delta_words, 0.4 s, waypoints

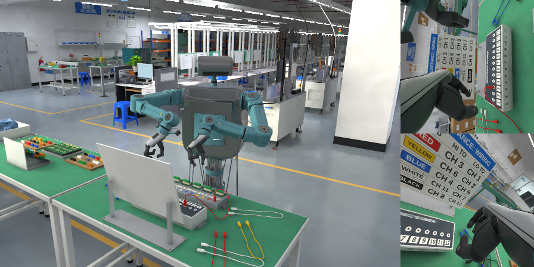R -232 594 1534, 1 100 0, -89 1 -45, 11, tips 18 28 106, 17 65 108, 6 43 74. L -5 583 1454, 24 82 -52, 91 0 42, 14, tips 15 -26 125, 15 -68 126, 6 -44 74. Base. Camera 832, 0 28 96, 100 -1 0

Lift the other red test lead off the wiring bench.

R near 1 tipaway 0t500499500i500499500m500500500 L near 1 close 1t500500500i500500500m500500500 B543612503
